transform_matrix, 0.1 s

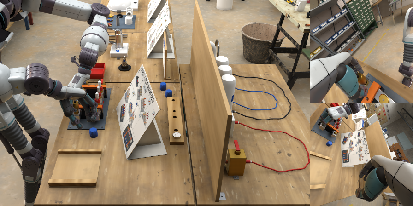R 490 -582 336, 38 -30 -88, 57 82 -3, 36, tips 21 30 153, 30 86 155, 5 87 155. L 364 -148 114, 0 1 -100, 46 89 1, 44, tips 22 -26 153, 30 -90 154, 6 -91 154. Base. Camera 732 -1712 1185, 2 83 -56, 100 -2 1
right matrix: -0.727 0.574 0.376 0.490 0.493 0.818 -0.296 -0.582 -0.478 -0.029 -0.878 0.336; gripper: 0.036; thumb: 0.021 0.030 0.153; index: 0.030 0.086 0.155; middle: 0.005 0.087 0.155
left matrix: -0.886 0.464 0.000 0.364 0.464 0.886 0.010 -0.148 0.005 0.009 -1.000 0.114; gripper: 0.044; thumb: 0.022 -0.026 0.153; index: 0.030 -0.090 0.154; middle: 0.006 -0.091 0.154
base: 0.000 0.000 0.000

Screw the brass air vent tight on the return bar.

right matrix: -0.727 0.575 0.375 0.490 0.493 0.818 -0.297 -0.582 -0.477 -0.031 -0.878 0.336; middle: 0.005 0.086 0.155
left matrix: -0.991 0.133 0.001 0.362 0.133 0.991 -0.002 -0.148 -0.001 -0.002 -1.000 0.113; middle: 0.005 -0.090 0.154
